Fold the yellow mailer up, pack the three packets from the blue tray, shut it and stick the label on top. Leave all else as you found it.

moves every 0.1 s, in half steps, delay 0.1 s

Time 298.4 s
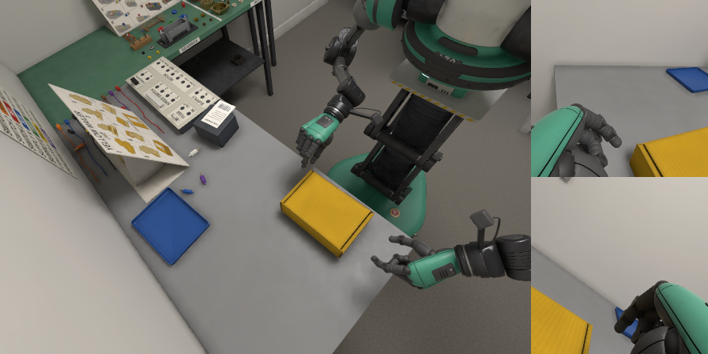C560 R509656351458578453447437443018t515523624i515569625m507543574r491541566l479539560e551653474 L554654288451570552572499569026t515481625i515422625m506457574r490460566l479461560e679614298

R427504569472496524500t500499500 L509480505494492495500t501496499i501507499m500500499r500500499l500500499
R425504568474496525500t501506499i501494499m500500499r500500499l500500499 Lt500499500i500504500m500500501r500500501l501500500
R424506570475496524500t500502500i500500501m499500500r499500500l499500500 Lt500496500i500505500m500500501r500500501
R435508584480494517500t500504500i500495499 Lt499500500i500501500m500500501r500500501
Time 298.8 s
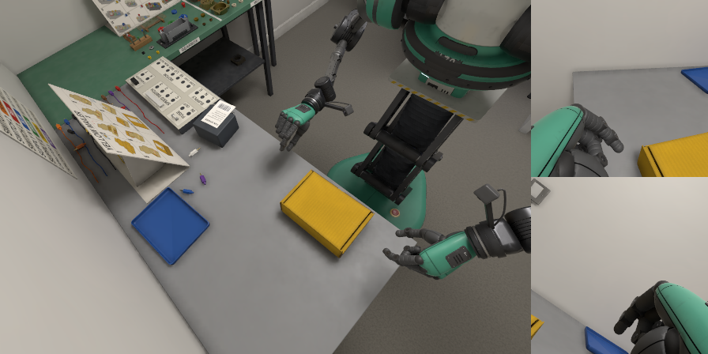C560 R494656365449559438462419455012t515527623i516565625m507543574r491541566l479539559e567652482 L556650289451574545568500573020t515478624i515428625m506457574r490460566l479461559e680612298

R451506600487492510500t499498501i499504500m500500501 Lt500491498i501509498m500500498r500500498l500499499
R458502608492492506500 Lt499500500i500501500m500500499r500500499l500499500
R458500608493492505500l501500500 Lt500493499i500507499m500500499r500500499l500500499
R454502605492490504500e512494510 Lt500503501i499497501m500500501r500500501l500500501
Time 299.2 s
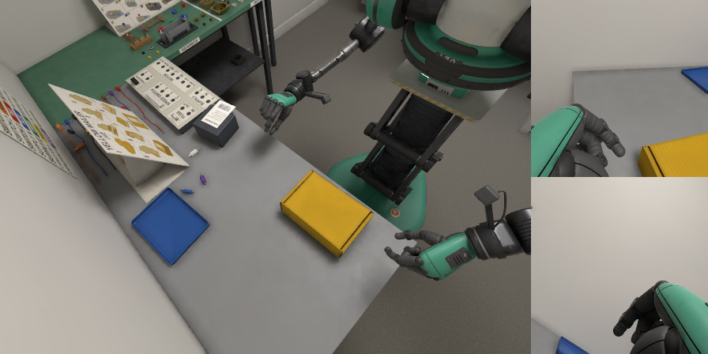C560 R483656386449549430471413460014t515526624i515567625m506543574r490540566l478539560e578651484 L556650289451574546568500573014t515474624i516432625m506457573r490460565l479460559e680612298

R453504604492490504500e498496506
R450504604492490504500e485496506 Ll500500501
R449504603493490505500e471496507 Li500499500
R446506600493490505500
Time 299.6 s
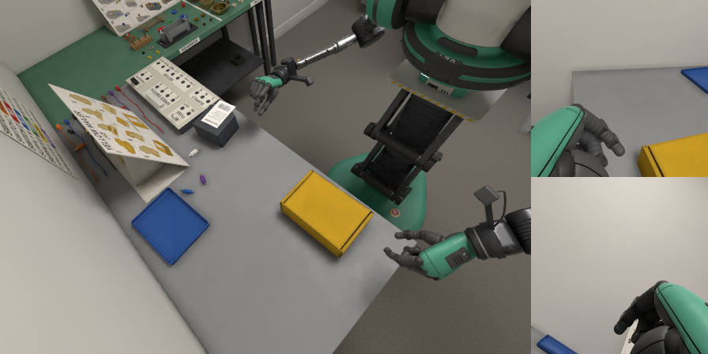C560 R474656408453544423477410463014t515526624i515567625m506543575r490540566l479539560e575650486 L556650289451574546568500573017t515475624i515431625m506457574r490460566l479461560e680612298

R443510601492492504500
R440510598492490504500
R438512597495490503500
R436514593495490503500
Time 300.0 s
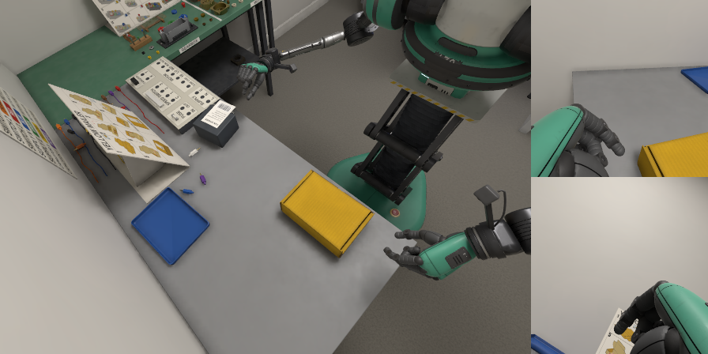C560 R462658428458538418482408466014t515526624i515567625m506543575r490541566l479539560e563648487 L556650289451574546568500573017t515476624i515431625m506457574r490460566l479461560e680612298

R435516591493490505500
R454510565495494503500
R479504529
hold
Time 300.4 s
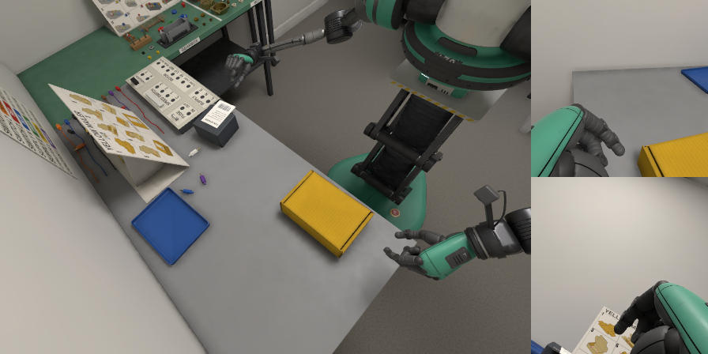C560 R452660445461533414486406470014t515526624i515567625m506543575r490541566l479539560e549645486 L555650289451574546568500573017t515476624i515431625m506457574r490460566l479461560e680612298

hold
hold
hold
hold
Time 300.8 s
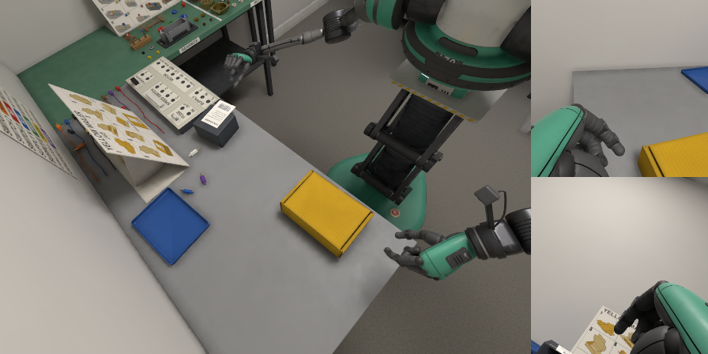C560 R452661444461534414486406469014t515526624i515567625m506543575r490541566l479539560e549645486 L556650289451574546568500573017t515476624i515431625m506457574r490460566l479461560e680612298

R498500499 L499500502
hold
hold
R491516482496500502500
R485532464492498504500
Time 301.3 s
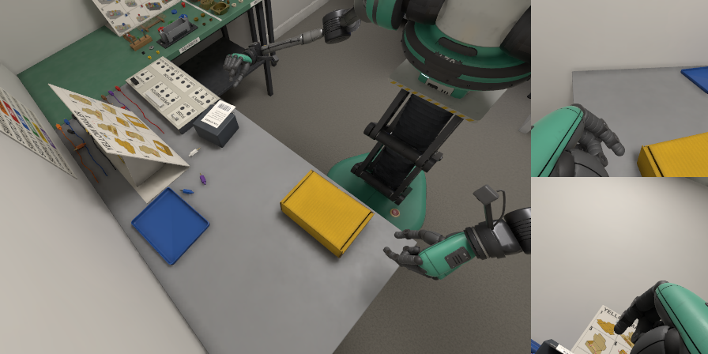C560 R451661444461534414486406469014t515526624i515567625m506543575r490541566l479539560e547645484 L555650289451574546568500573017t515476624i515431625m506457574r490460566l479461560e680612298

R480540455489498504500 L498500499
R479538457489500504500
R480526458
R482512456
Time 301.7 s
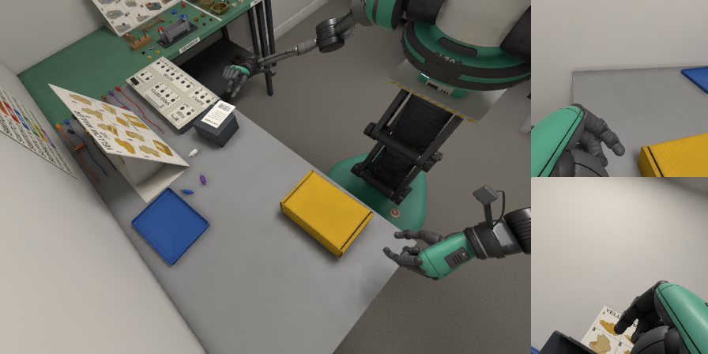C560 R447669435461526412489403477014t515526624i515567625m506543575r490541566l479539560e540648474 L555650289451574546568500573017t515476624i515431625m506457574r490460566l479461560e680612298

R483504458
R482504462
R489502475
R495500491
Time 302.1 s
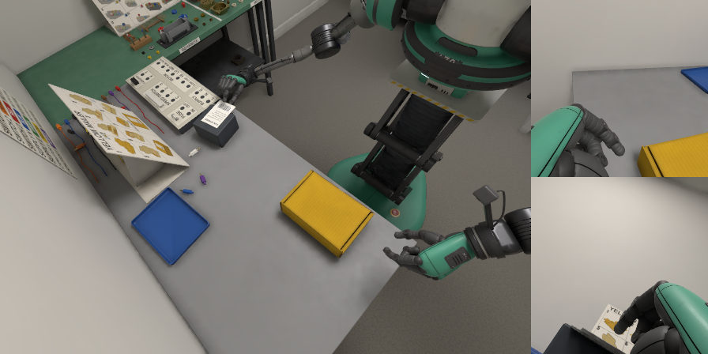C560 R444670426461526411489403477014t515526624i515567625m506543575r490541566l479539560e536648470 L555650289451574546568500573017t515476624i515431625m506457574r490460566l479461560e680612298

hold
Rt500503500i500499500
Rt500505500i500497500
hold
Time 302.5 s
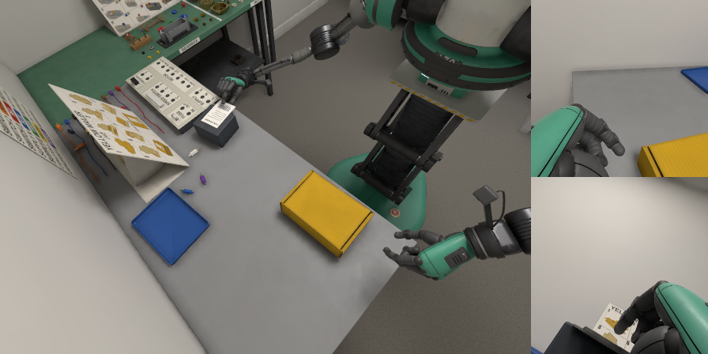C560 R443670426461526412489403476013t515527624i515567625m506543575r490541566l479539560e536648470 L555650289451574546568500573017t515476624i515431625m506457574r490460566l479461560e680612298

Rt500504500i500497500
Rt500504500i500497500
Rt500504500i500497500
Rt500504500i500497500
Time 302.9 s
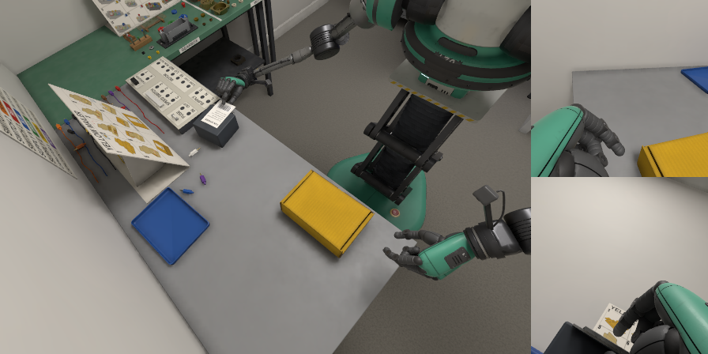C560 R443670426461526412489403476006t515533624i515564625m506543574r490541566l479539560e536648470 L555650289451574546568500573017t515476624i515431625m506457574r490460566l479461560e680612298

Rt500504500i500497500
Rt500504500i500497500
Rt500504500i500496500
Rt500504500
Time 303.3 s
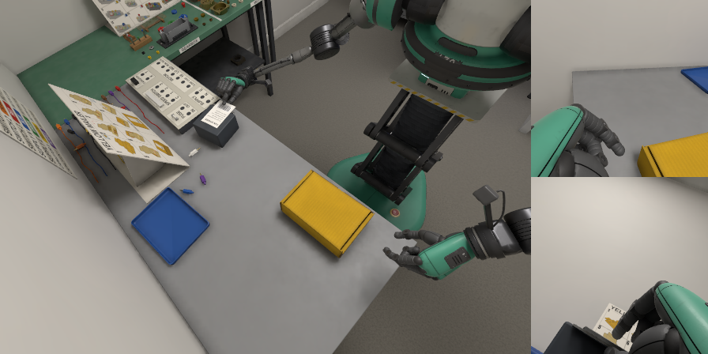C560 R443670426461526412489403476000t515537624i516560625m506543574r490541566l479539560e536648470 L555650289451574546568500573017t515476624i515431625m506457574r490460566l479461560e680612298

Rt500504500i501496500
Rt500504500i501496500
hold
Ri500496500
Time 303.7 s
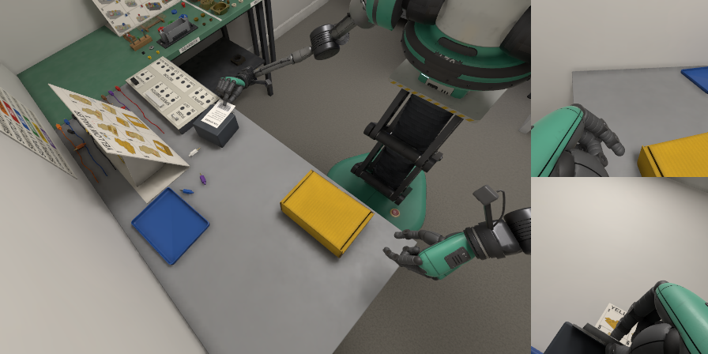C560 R443670426461526412489403476000t515541624i516556625m506543574r490541566l479539560e536648470 L555650289451574546568500573017t515476624i515431625m506457574r490460566l479461560e680612298

Rt500503499i500498499
Rt501507497i501494497m500500497r500500498l500501498
Rt501509497i501493497r500500497l501500497
Rm500500497
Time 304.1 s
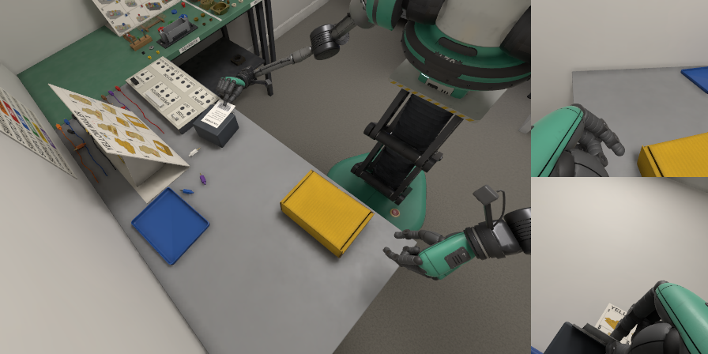C560 R443670426461526412489403476000t515543624i516555625m506543573r490541565l479539559e536648470 L555650289451574546568500573017t515476624i515431625m506457574r490460566l479461560e680612298

Rm500500497r500500497l501500497
Rm500500497r500500497
Rm500500497l500500498
R502498501m500500497r500500497l500500498
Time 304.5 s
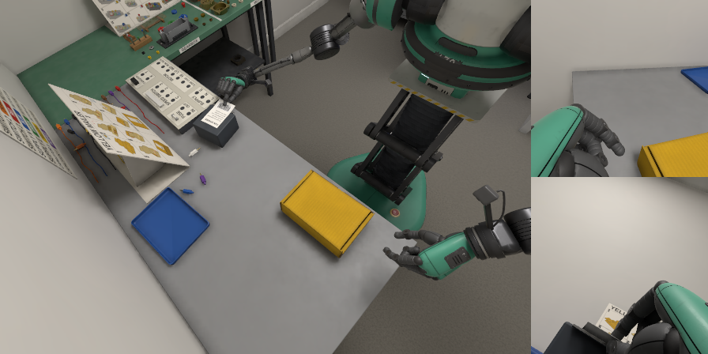C560 R443670426461526412489403476000t515543624i516555625m506544569r490540561l479539555e536648470 L555650289451574546568500573017t515476624i515431625m506457574r490460566l479461560e680612298

hold
Rm500500497r500501497l500501498
hold
Rm500500497r500501498l500501498
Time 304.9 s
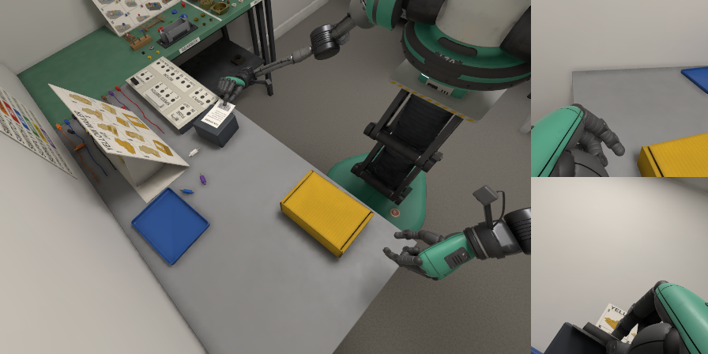C560 R443670426461526412489403476000t515543624i516555625m507544566r490541558l478540553e537648470 L555650289451574546568500573017t515476624i515431625m506457574r490460566l479461560e680612298

R502492501
R503480503
R503470503499500502500t500507497m500501498r500501499l500501499
R503466505e515504510
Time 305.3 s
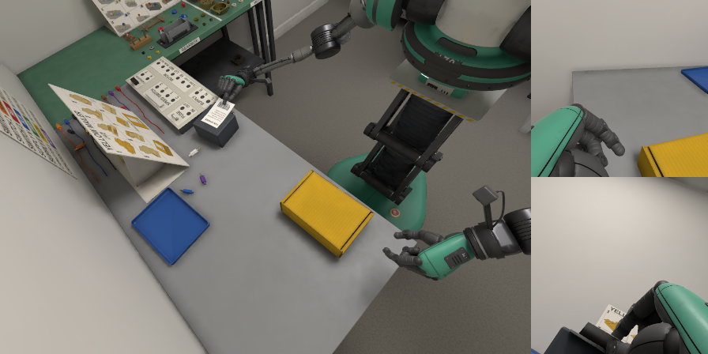C560 R444667426461526412489403476000t515544624i516555625m507544564r490541557l478541551e538648472 L555650289451574546568500573017t515476624i515431625m506457574r490460566l479461560e680612298

R503464505e517502511
R503460505i501492497r500501499e517500517
R503456505
R505454507
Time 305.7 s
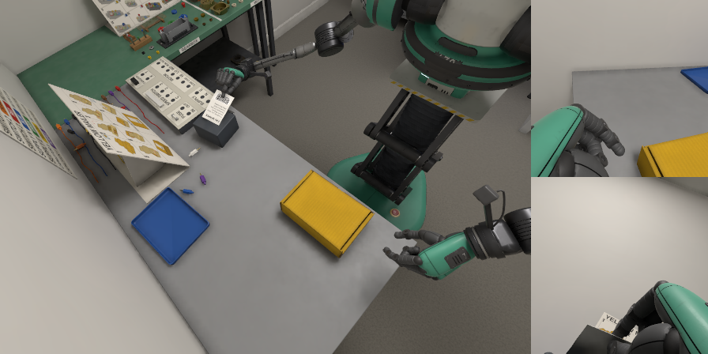C560 R444658427461526412489403477000t515543624i516554625m507545563r490543556l478542551e542649475 L555650289451574546568500573017t515476624i515431625m506457574r490460566l479461560e680613298

R506464505
R503482503
hold
hold
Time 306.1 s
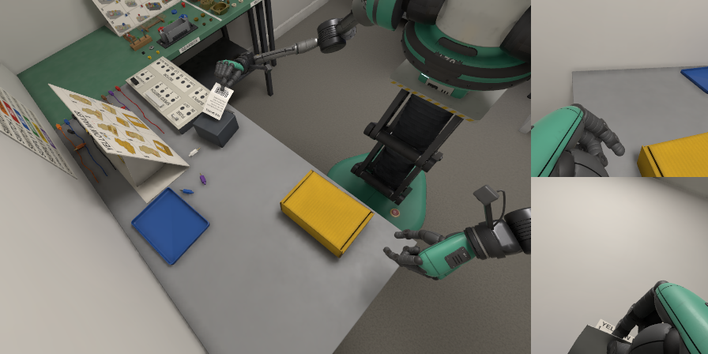C560 R445654428461526412490403477000t515543624i516554625m507545563r490543556l478542551e543648478 L555650289451574546568500573017t515476624i515431625m506457574r490460566l479461560e680612298

hold
R533494478498502499500
R568488455498504499500
R584488440497504500500
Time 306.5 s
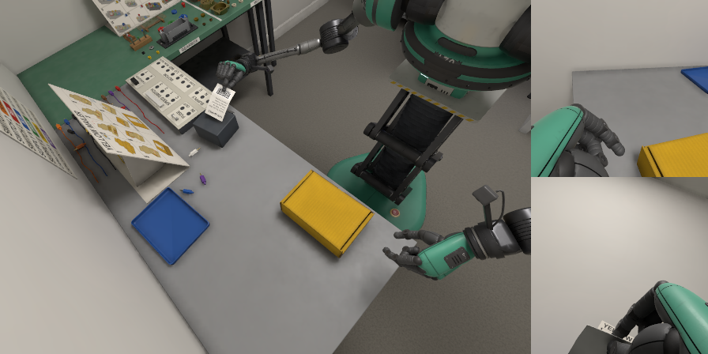C560 R451653423460525412488403477000t515543624i516554625m507545563r490543556l478542551e551651479 L555650289451574546568500573017t515476624i515431625m506457574r490460566l479461560e680612298

R579490436497504500500
R574496429496504499500e575526482
R570498428496504499500
R567498426496504499500
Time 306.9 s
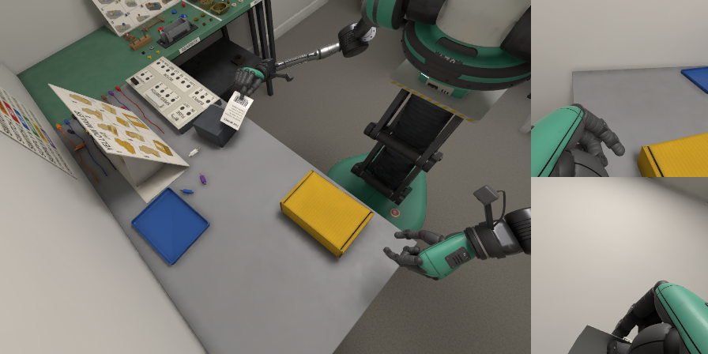C560 R467652409457524413487403480000t515543624i516554625m507545563r490543556l478542551e567656477 L555650289451574546568500573017t515476624i515431625m506457574r490460566l479461560e680612298

R567498423496504499500
R567498423497504500500
R564500423497504500500e546504486
R564502423496504499500e534498500
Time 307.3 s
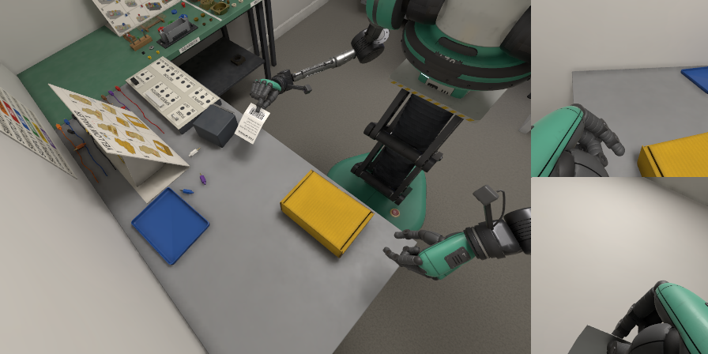C560 R481651393454522414486403482000t515543624i516554625m507545563r490543556l478542551e579658472 L555650289451574546568500573017t515476624i515431625m506457574r490460566l479461560e680612298

R564502420496504499500e525496505
R564502420497504497500e518498500
R557502425e513500497
R537502453e491494514
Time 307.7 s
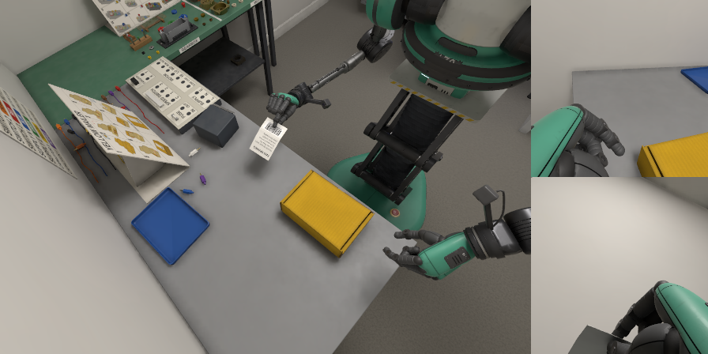C560 R493652376452521415485402485000t515543624i516554625m507545563r490543556l478542551e583658472 L555650289451574546568500573017t515476624i515431625m506457574r490460566l479461560e680612298

R514500483e469486534
R501500498e457480545
Re454480543
R500500500e452478539
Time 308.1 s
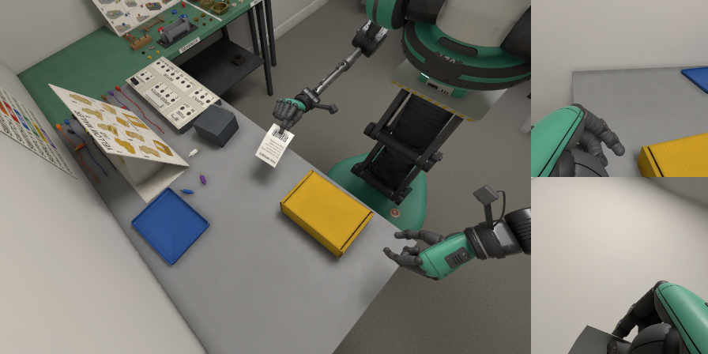C560 R495652374452521415485402485000t515543624i516554625m507545563r490543556l478542551e578655478 L555650289451574546568500573017t515476624i515431625m506457574r490460566l479461560e680612298

Re452474536
Re451472534
R500500500e446470531
R500500500e443468528
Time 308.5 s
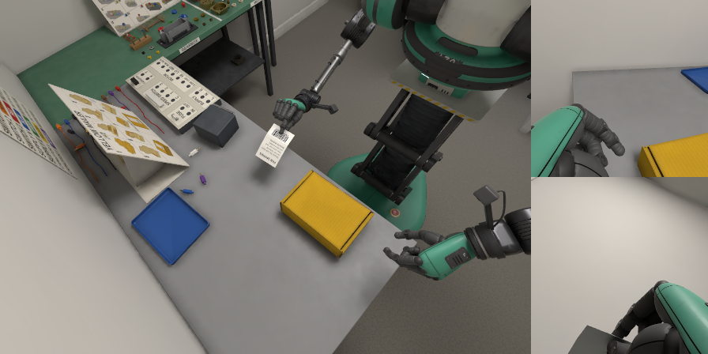C560 R495652374452521415485402485000t515543624i516554625m507545563r490543556l478542551e565649487 L555650289451574546568500573017t515476624i515431625m506457574r490460566l479461560e680612298

R501498498e440464526
Re435460522
Re431456518
R510500485e448476503 L485504511t500497500i499504500
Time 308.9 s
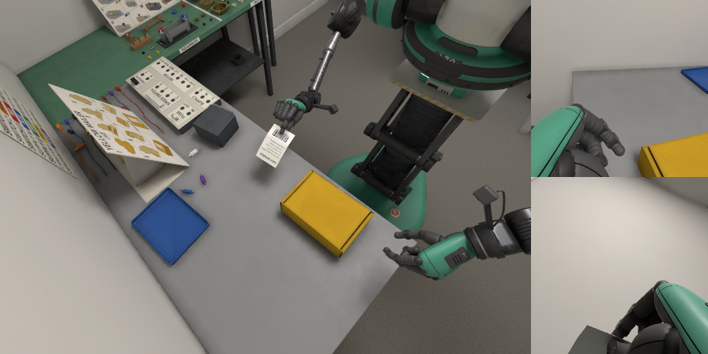C560 R495652374451521415485402485000t515543624i516554625m507545563r490543556l478542551e552640492 L555650289451574546568500573017t515476624i515431625m506457574r490460566l479461560e680612298

R533502454498502499500e489520475 L455512533t500494499i500504499r500500499l500500499
R552502428496504499500 L429518548t500498500i500501500r500499500l501500500
R560502418496504499500 L420520553t500498500i500502500r500500499
R560502418498504499500 L420522556500500500500t501492498i501509498m500500498r500500498l500500499
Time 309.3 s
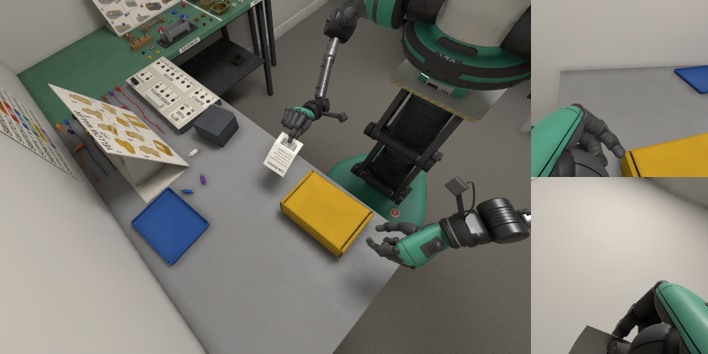C560 R504652361449519416484402487000t515543624i516554625m507545563r490543556l478542551e554649484 L543653298451574546568500573012t515472624i515433625m506457574r490459566l479461560e669622297

R560502418498504499500 L420520556t500501500i500499500m500499500r500501500l500501500
R560502418496504499500 L435514544t500501500i500499500m500500501r500500501l500500501
R559504416496504499500 L466508526l500500501
R558502418497504500500e538534423 Li499499501
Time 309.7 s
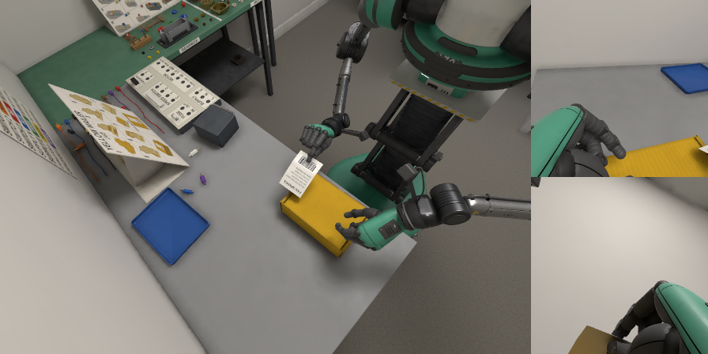C560 R516653344446518417482402490000t515543624i516554625m507545563r490543556l478542551e565660468 L530657307451574546569500573011t515471624i516435625m506457574r490460566l479461560e656630299

R559502416498504499500e535528423
R549502431498502499500
R527502465
R506500492
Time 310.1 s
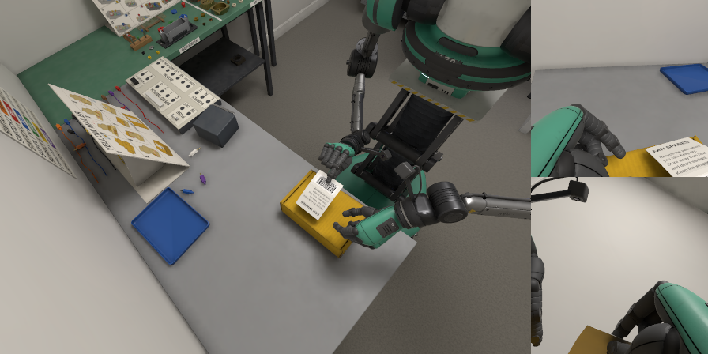C560 R526653330445517418482402492000t515543624i516554625m507545563r490543556l478542551e570664455 L530657306451574546568500573011t515472624i515434626m506457575r490460566l478461560e656630299

hold
L500500500
hold
hold
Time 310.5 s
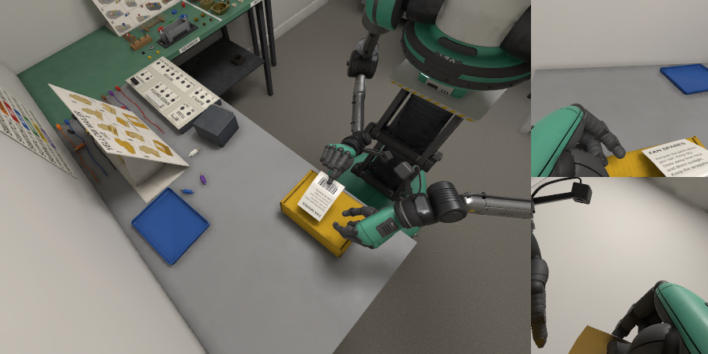C560 R526653331445517418482402492000t515543624i516554625m507545563r490543556l478542551e570664455 L530657306451574546568500573011t515472624i515434626m506457575r490460566l478461560e656630299

L501500498
L501500498
Rt501507498
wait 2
R495522496504500495500
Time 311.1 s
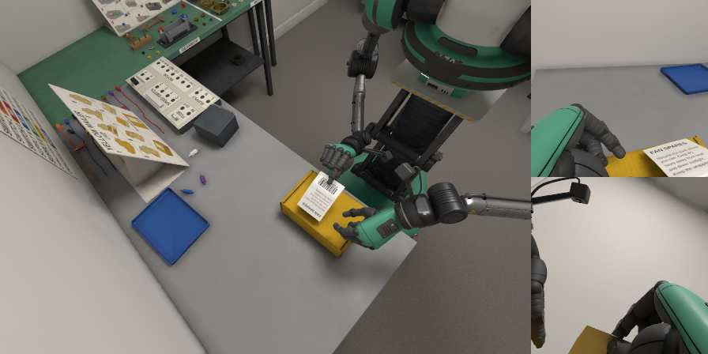C560 R526653331445517418482402492000t515543624i516554625m507545563r490543556l478542551e570664455 L530657306451574546568500573011t515472624i515434626m506457575r490460566l478461560e656630299

R491542492509500492500
R495538496513498490500
R503522503516498490500 L497500503
R506514508516498490500 L483506517
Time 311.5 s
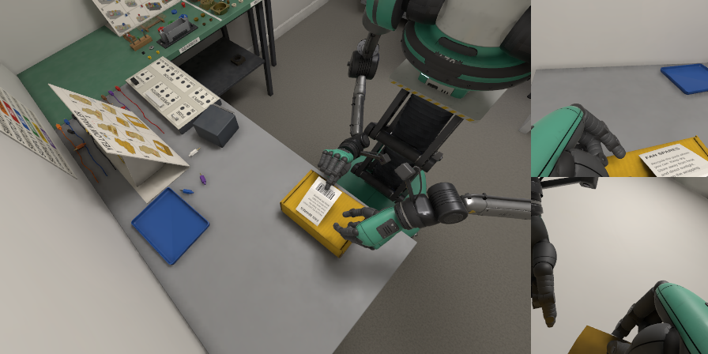C560 R525660330447526419477404485000t515543624i516554625m507545563r490543556l478542551e573664455 L530657306451574546568500573011t515472624i515434626m506457575r490460566l478461560e656630299

R506514508517498488500 L466512532
R503516503524498484500 L454514540
R499514502527496480500 L453514541e451518512
R499508502519498487500 L455514538
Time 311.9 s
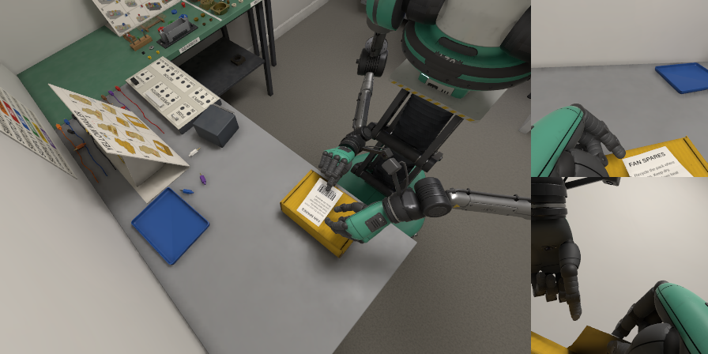C560 R526664331452543424467410470000t515543624i516554625m507545563r490543556l478542551e587663454 L523659313451574546568500573011t515472624i515434626m506457575r490460566l478461560e647635301

L459516536
L474522525
L490528510
L499530502
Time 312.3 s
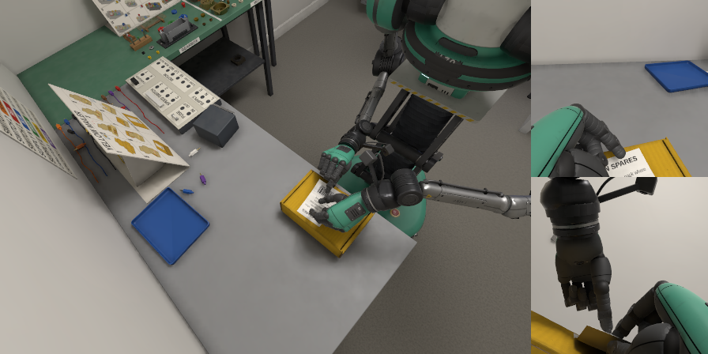C560 R526665331454549426464414465000t515543624i516554625m507545563r490543556l478542551e592662452 L516663318451574546568500573011t515472624i515434626m506457575r490460566l478461560e641637304

L501530498
L501528498
L503528500
L502526501498502499500t496501501
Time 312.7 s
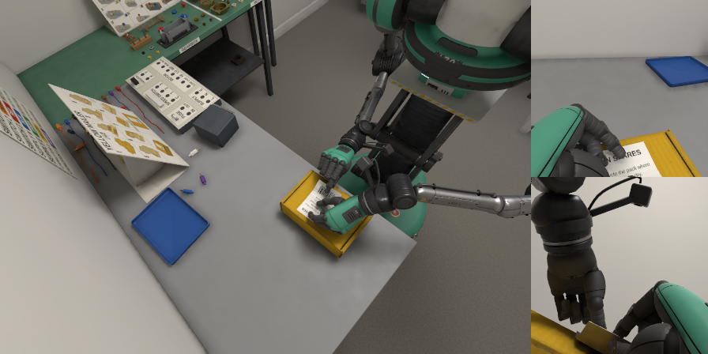C560 R526666331454549426464414465000t515543624i516554625m507545563r490543556l478542551e591662452 L516668318450573546568500573011t518471624i515434626m506457575r490460566l478461560e642639305

hold
Lt494501501
Rt502510497i501494498 Lt493501500
hold
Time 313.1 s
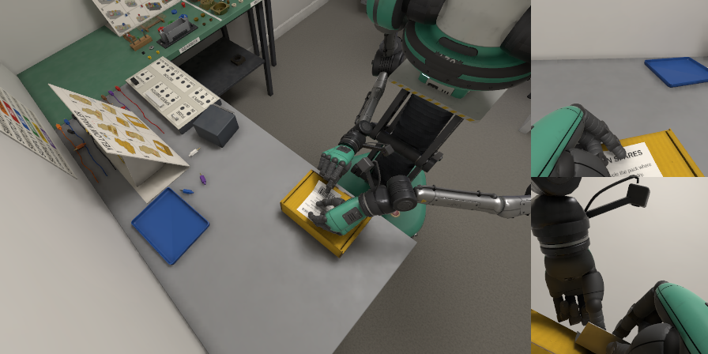C560 R526666331454549426464414465000t515542625i516554625m507545563r490543556l478542551e591662452 L516668318450573546569501572011t519472625i516435625m506457575r490460566l478461560e642639305

Lt492502500i499499500
Rt502507497i501496498 Lt491502500
R498490499t500502499i500498499
R497486497t500499500i500501500 Lt490502499
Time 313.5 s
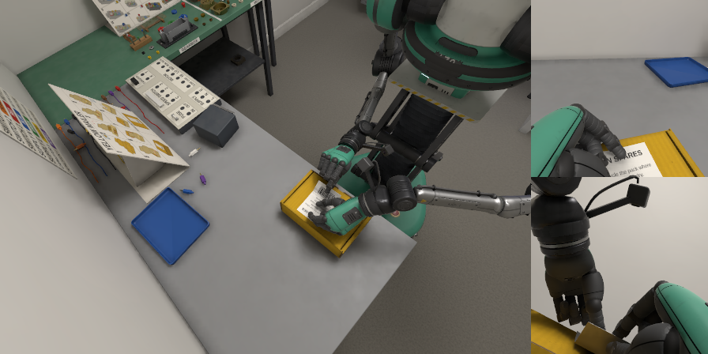C560 R526666331454549426464414465000t515541625i517554625m507545563r490543556l478542551e592662451 L516668318450573546569501573011t518472625i515435625m506457575r490460566l478461560e642639305

R497488497 Lt490502499i499499500
R500494503t500500499i499503500e496500505 Lt489502499
R508496512t500500499i499504500e493498521
R516498524t500496499i499507501m500500502r500499501l500499501 Lt496498500i500502500m500500499r500500499
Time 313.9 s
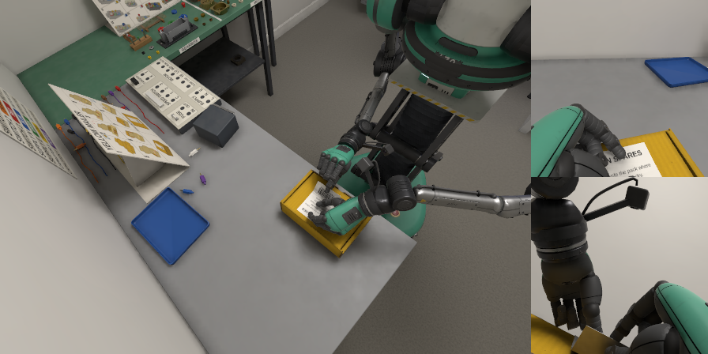C560 R526664331454549426464414465000t514535626i516555624m507545563r490543556l478542551e592662452 L516668318450573546569501573011t517472624i515435625m506457575r490460566l478461560e642639306

R521496531t500498498r500497503 Lt498491498i501508498m500500497r500500497l501500498
R523496532t501501498i499503501m500499507r500498506l501498505 Lt499483495i502513496l501500497
R524496533t502503497i500501500m500499504r500499504l501499504 Lt498483495m500500497r500500497
R520494535t502505498m500499507r500500503 Lt497492498i500500501m500500497r500500497l501500497
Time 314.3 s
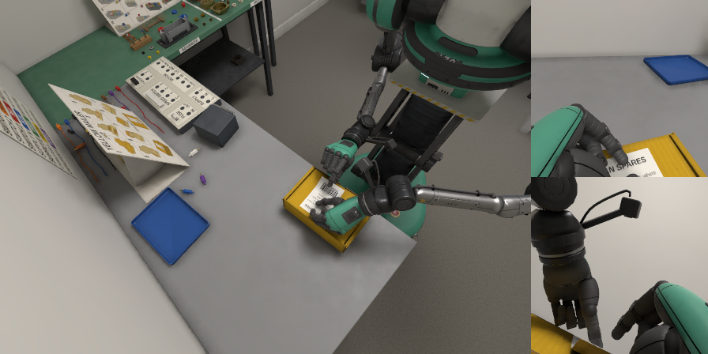C560 R530664337454549426464413465010t514528625i515561626m507544567r490540560l478540554e592660460 L516669319451573547569500572000t520464622i517448621m506457572r490460564l479461558e642639306

R493482549t502505498m499500505r500500502l501499503 Lt495501501i498493503m500500497r500500497
R463470563t502506498m499500505 Lt494504502i498491504m500500497r500500497l500500498
R446462572t501507498r500500502l501499503 Lt493512503i497481505m500499503r500499504l500500502
R444466568r500500502l500500502 Lt490514503i498489503l500501503
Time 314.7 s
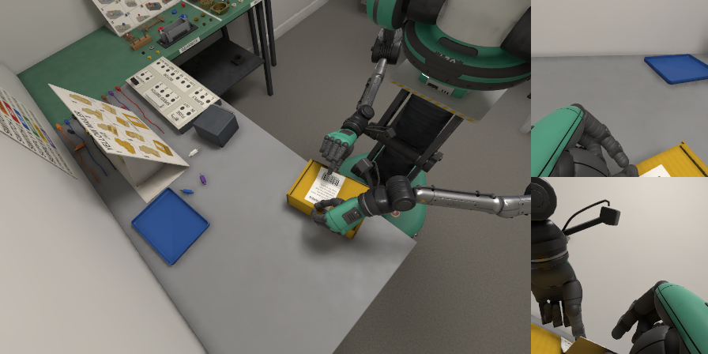C560 R526660347454549426464413465006t517532623i516561625m506543573r490540563l479539557e593657469 L516670319451573547569500572000t522463622i516443624m506457569r490460560l479461555e642639306

R464478540t499503500m500500501r500500502 Lt489515503m500499504
Rt499501500r500500502 Lt487515502m500500502r500500502l500500502
R497500500500500500500t498500501l500500501 Lt486516502
Lt484517502m500500501
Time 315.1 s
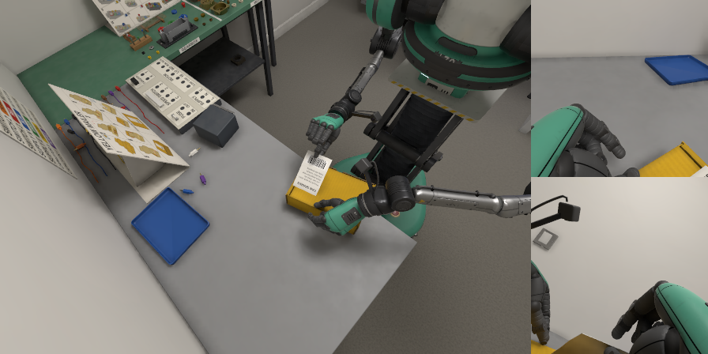C560 R520656354454549426464414465002t516535623i516561625m506543574r490540565l479539559e592656472 L516669318450573546569501573006t521466623i515433626m507456573r490459566l479461559e641639306

Rt499499501 Lt483517502m500500501
Rt499499501 Lt483517501
Rt500498501 Lt482517501
R500502497 Lt482517500
